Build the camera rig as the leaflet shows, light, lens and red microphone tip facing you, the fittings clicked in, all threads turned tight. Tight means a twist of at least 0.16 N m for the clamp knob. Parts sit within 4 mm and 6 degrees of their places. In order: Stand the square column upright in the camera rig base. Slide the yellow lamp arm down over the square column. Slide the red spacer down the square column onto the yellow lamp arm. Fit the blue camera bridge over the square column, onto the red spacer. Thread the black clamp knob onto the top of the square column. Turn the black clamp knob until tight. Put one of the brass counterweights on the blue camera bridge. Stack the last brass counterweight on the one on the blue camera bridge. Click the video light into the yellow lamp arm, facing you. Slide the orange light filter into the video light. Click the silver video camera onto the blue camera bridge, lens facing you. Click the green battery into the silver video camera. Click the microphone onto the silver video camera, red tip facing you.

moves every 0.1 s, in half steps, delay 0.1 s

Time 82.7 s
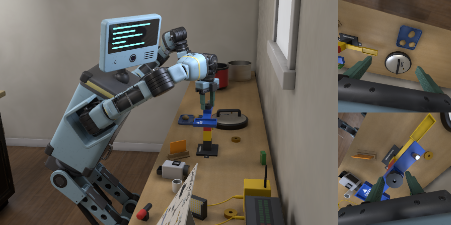C519 R547644667501600500566499575053e493597610 L527624750520598496516500599110e488611812

R500500500499396501500
R500498500500396500500e507512499
R501500499500396500500
R500500500500396500500
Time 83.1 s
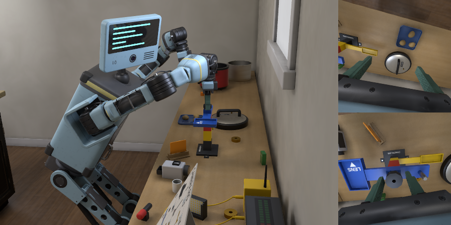C519 R547644667501600500494500600053e495601610 L527624750520598496516500599110e488611812

R500500500500396500500e507514499
R500500500500396500500
R500500500500396500500e506510500
R500502500500396500500
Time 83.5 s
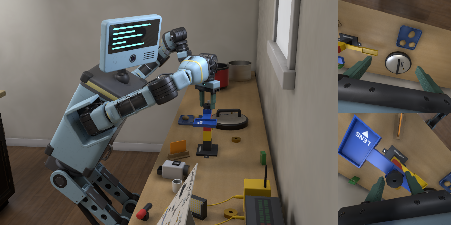C519 R547644667500600500425500566053e497605609 L527624750520598496516500599110e488611812

R500500500499396499500
R500500500499396499500e506508503
R500500500499396501500
R500500500500398500500
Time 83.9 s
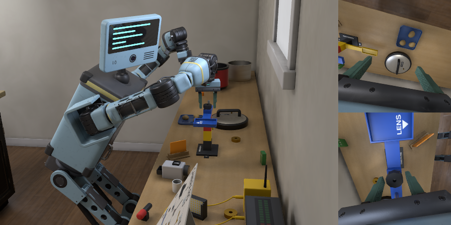C519 R547644667501600500400501494053e498607609 L528624750520598496516500599110e488611812

R500500500500410500500e504512499
R500500500500428500481
R500500500500456500500
hold
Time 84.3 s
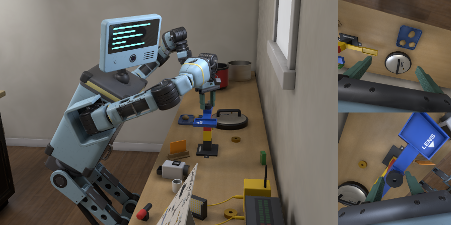C519 R547644667500600500425500434050e499610609 L527624750520598496516500599110e488611812

hold
hold
R500500500500500500495
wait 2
R501500501500526500506
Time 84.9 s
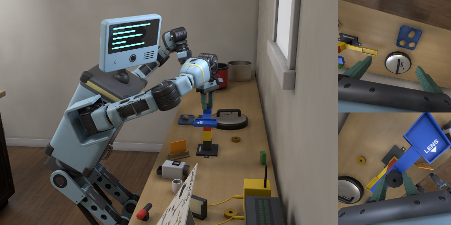C519 R547644667500600500430500428037e499610609 L527624750520598496516500599110e488611812

R501502501500554500500e496488501
R500502500500576500500
R500502500500592500500
R500502500500600500500
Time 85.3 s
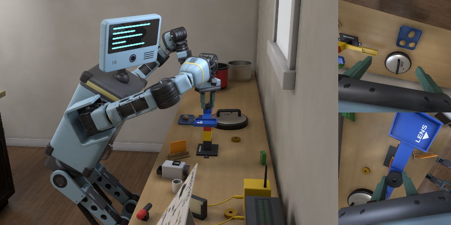C519 R547644667500600500406500465036e499608609 L527624750520598496516500599110e488611812

R500502500500602500500e494486500
R500502500500600500500
R500502500500600500500
R500502500500602500500e493484501
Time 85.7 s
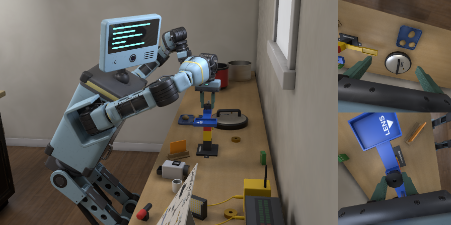C519 R547644667500600500408500539036e498606609 L527624750520598496516500599110e488611812

R500502500500602500500
R500502500500600500500
R500502500500600500500e493486501
R500502500500602500500
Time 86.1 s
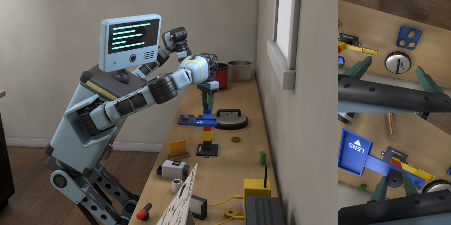C519 R547644667500600500460500592036e496603609 L527624750520598496516500599110e488611812

R500502500500602500500
R500502500500600500500e490480504
R500502500500600500500
R500502500500600500500
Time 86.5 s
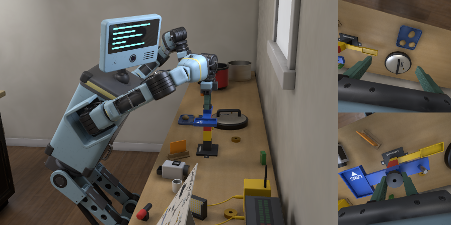C519 R547644667500600500526500597036e495600610 L527624750520598496516500599110e488611812

R500502500500598500500e492484506
R500502500500584500500
R500502500500568500500
R500502500500550500500
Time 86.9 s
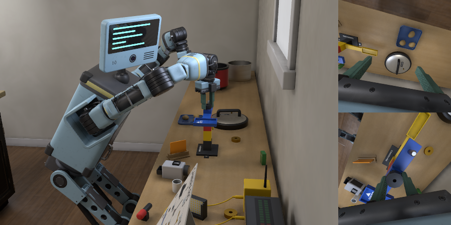C519 R547644667501600500585499552036e493596611 L527624750520598496516500599110e488611812

R500502500500536500500
R500502500500526500500
R500502500500520500500
hold
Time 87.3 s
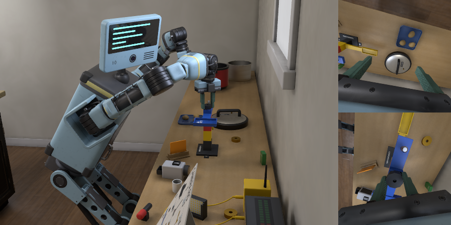C519 R547644667501600500595499531037e492595611 L527624750520598496516500599110e488611812

hold
R499502499499506501515
hold
hold
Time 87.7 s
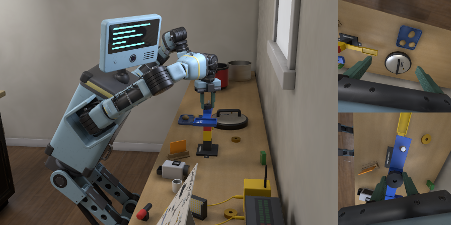C519 R547645667500600500596500527045e492595611 L527624750520598496516500599110e488611812

hold
R500496500 L501502499500498500460
R501484501e494490506 L513514487500488503460
R500468500500498500500e492484508 L528530475500476506460
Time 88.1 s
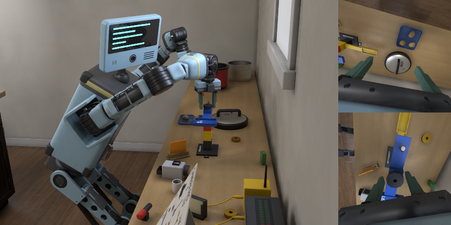C519 R547644667500600500597500526052e492595611 L528625750520598497515500599097e488611812

R496452493499488499500e487480504 L544546462500464508500
R489442480496476499500e483480494 L554558449500454508500
R469446449493456496500e473476456 L562566438499446510500
R449460418490438496500e459476416 L568570435497442511500
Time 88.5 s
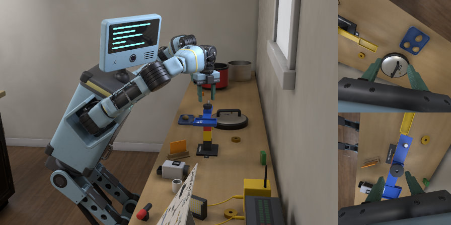C519 R545633664501600498592500538052e490591612 L538636741514599502485500599064e496610805

R441470401490430493500e449482395 L569570431496440513500
R439478402490430493500e454504388 L571568429494440511500
R441480404492430492500e455524387 L571568429493440510500
R441482404493430490500e445528391 L574568429493442507500
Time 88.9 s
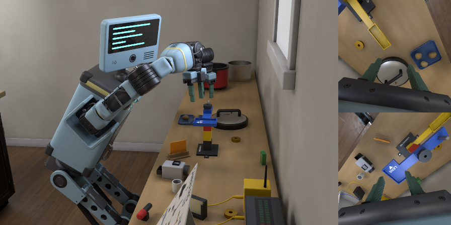C519 R534627645509599493566499575052e480588591 L551649727505600503448500585064e509610790

R441482404493432490500e434528397 L575568428494458506500
R439482405494440492500e429532404 L575566428496478501500
R437488402497464494500e427536415 L577566429499490499500
R435494401e431544425 L575566431499498499500
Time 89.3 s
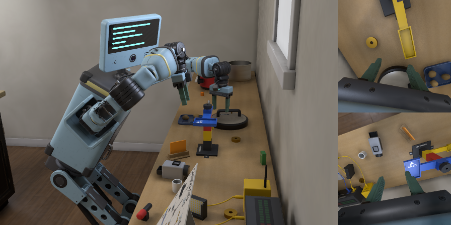C519 R519623622521598496519500598052e466595568 L569666710499600500423499564064e520615772

R437500405e438552435 L568566438
R442508411 L557562449
R452514426 L541558465
R462518445 L524548479
